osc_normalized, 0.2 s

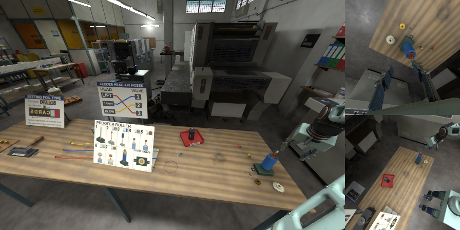R 441 -408 259, 27 -22 -94, 65 76 0, 62. Base. Camera 8 146 730, 82 9 -56, 11 -99 0

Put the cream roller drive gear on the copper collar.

[-0.206, -0.064, -0.162, 0.000, 0.000, 0.000, -0.01, 0.000, 0.000, 0.000]
